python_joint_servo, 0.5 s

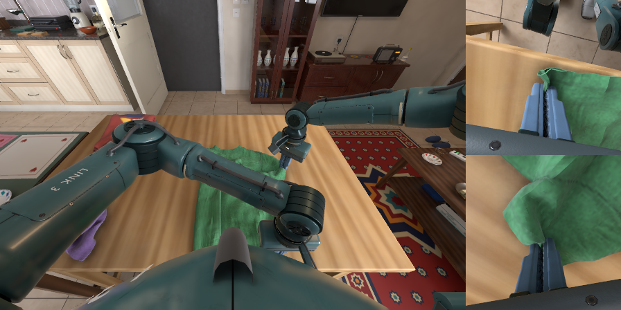R joints 99 31 -122 85 101 -63 -92, 514 -181 819, 0 0 -100, 63 78 0, 3. L joints 79 -8 -101 106 77 -84 -65, 241 -110 819, 0 0 -100, 0 100 0, 3. Torso joints 350. Base. Head 0 45. Camera 111 0 1280, 71 0 -71, 0 -100 0
right.servo_j([1.730, 0.538, -2.137, 1.485, 1.769, -1.105, -1.603])
right.gripper.move(0.003)
left.servo_j([1.380, -0.131, -1.762, 1.844, 1.338, -1.462, -1.137])
left.gripper.move(0.003)
torso.move(0.350)
base.move(0.000, 0.000, 0.000)
head.move(0.000, 0.787)

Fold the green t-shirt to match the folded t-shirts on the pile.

right.servo_j([1.707, 0.532, -2.114, 1.417, 1.780, -1.125, -1.766])
right.gripper.move(0.000)
left.servo_j([1.380, -0.135, -1.761, 1.842, 1.338, -1.463, -1.135])
left.gripper.move(0.000)
